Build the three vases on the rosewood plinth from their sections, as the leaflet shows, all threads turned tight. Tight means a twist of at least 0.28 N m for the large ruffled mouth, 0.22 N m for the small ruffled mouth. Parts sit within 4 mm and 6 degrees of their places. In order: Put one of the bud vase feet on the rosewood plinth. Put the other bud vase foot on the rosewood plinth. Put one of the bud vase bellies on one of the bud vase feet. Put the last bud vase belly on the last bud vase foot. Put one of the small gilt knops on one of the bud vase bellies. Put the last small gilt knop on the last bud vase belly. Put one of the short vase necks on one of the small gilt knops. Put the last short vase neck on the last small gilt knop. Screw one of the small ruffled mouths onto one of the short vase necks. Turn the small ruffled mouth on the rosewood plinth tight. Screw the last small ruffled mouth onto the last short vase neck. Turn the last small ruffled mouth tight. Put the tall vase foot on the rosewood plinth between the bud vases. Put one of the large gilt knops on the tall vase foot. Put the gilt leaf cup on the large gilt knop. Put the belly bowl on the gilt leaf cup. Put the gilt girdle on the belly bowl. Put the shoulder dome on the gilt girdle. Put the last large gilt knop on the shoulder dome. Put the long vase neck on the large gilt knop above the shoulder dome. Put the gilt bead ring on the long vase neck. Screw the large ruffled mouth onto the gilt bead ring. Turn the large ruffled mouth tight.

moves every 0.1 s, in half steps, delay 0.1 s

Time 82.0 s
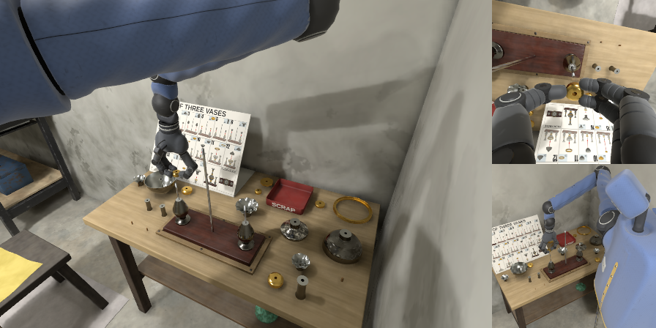C533 R438636445496600505408494538018t500477658i515517660m485519660e524506388

R495514485
R498512492
R499508496
R499506496
R499506496
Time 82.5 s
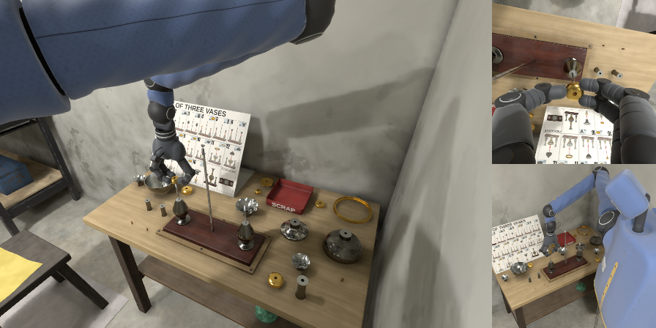C533 R436640442498600506408496538018t500477658i515517660m485519660e523507390

R499506496
R498506498
hold
R500500498
hold
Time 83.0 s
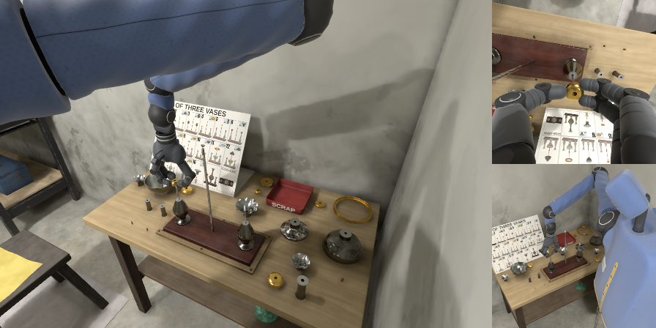C533 R436642442498600506408496538018t500477658i515517660m485519660e522508391

hold
hold
R499512496
R499528496
R500546498
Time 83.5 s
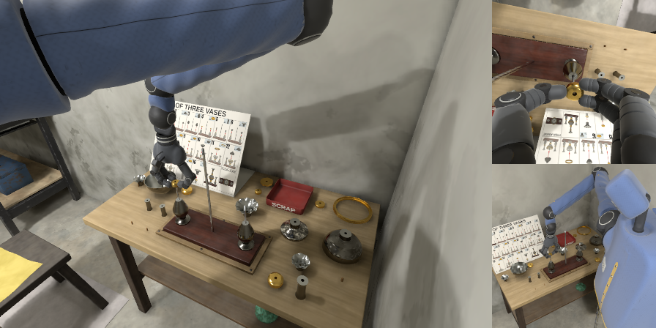C533 R436643442498600506408496538018t500477658i515517660m485519660e522508391

R500554498
R499550496
R501540496
R501526496
R499516496
